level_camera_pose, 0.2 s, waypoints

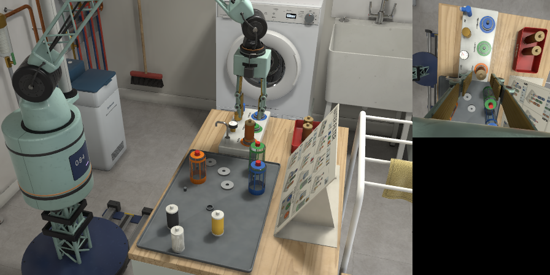R 152 858 1459, 1 100 0, 96 0 -30, 59. Base. Camera 1035, -1 55 83, 100 2 0
R538714615501600500596500470059 B500500500

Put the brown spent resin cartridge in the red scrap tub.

R538715615500600500596500470059
